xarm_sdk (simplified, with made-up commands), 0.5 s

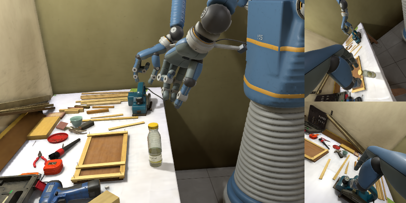R 743 -153 200, 23 7 -97, 97 -8 22, 27, tips 27 38 197, 27 113 200, 11 70 120, -19 65 106. L 683 475 297, 38 7 -92, -17 98 0, 51, tips 27 -36 198, 41 -113 200, 11 -113 200, -18 -65 107. Camera 848 1406 632, -9 -94 -34, -99 12 -7
right.set_servo_cartesian([743.2, -153.4, 200.5, 167.1, -4.7, 86.4])
right.set_gripper_position(151)
right.move_thumb(26.9, 38.1, 197.5)
right.move_index(27.3, 112.8, 199.8)
right.move_middle(10.6, 69.7, 119.7)
right.move_ring(-18.6, 64.7, 106.4)
left.set_servo_cartesian([683.4, 475.0, 297.1, 179.9, 22.7, -170.0])
left.set_gripper_position(280)
left.move_thumb(26.9, -36.5, 198.1)
left.move_index(41.5, -113.1, 199.8)
left.move_middle(10.9, -112.8, 199.8)
left.move_ring(-18.3, -64.7, 106.6)

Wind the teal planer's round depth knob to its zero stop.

right.set_servo_cartesian([720.2, -158.5, 222.6, 162.1, -8.5, 76.6])
right.set_gripper_position(148)
right.move_thumb(27.2, 38.0, 197.5)
right.move_index(27.5, 112.7, 200.2)
right.move_middle(10.5, 70.1, 120.0)
right.move_ring(-18.6, 64.5, 105.8)
left.set_servo_cartesian([683.4, 475.2, 297.2, 179.8, 22.8, -170.1])
left.move_thumb(26.8, -36.6, 198.1)
left.move_middle(10.9, -113.1, 199.9)
left.move_ring(-18.3, -64.7, 106.7)
